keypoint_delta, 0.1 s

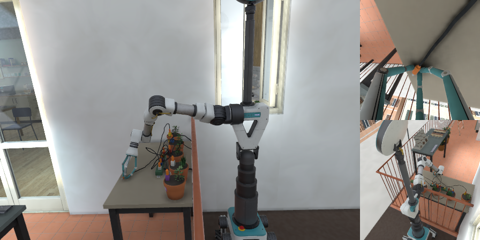R -409 732 1274, -26 86 -43, 80 -6 -60, 10, tips 0 -24 200, 4 2 200, -6 2 201. Base. Camera 746, -2 27 96, 100 6 0

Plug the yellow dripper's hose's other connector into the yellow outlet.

R500500499483502513518499487t500532487i461478474m540478473 B500500500
